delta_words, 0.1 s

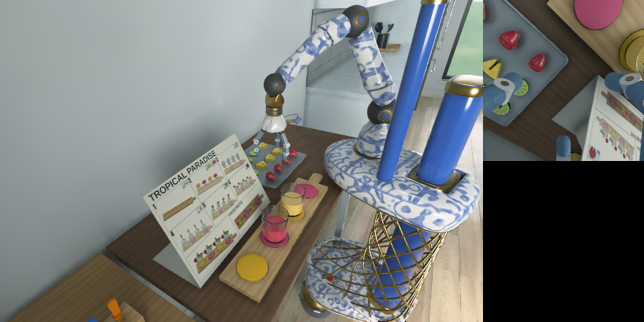R 102 510 907, 0 100 0, -37 0 -93, 98, tips 0 -57 147, 49 29 147, -49 28 147. Base. Camera 691, -2 52 85, 100 4 0

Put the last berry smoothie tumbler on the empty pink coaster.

R near 2 tipaway 0 open 1t500500500i500500500m500500500 B508481474
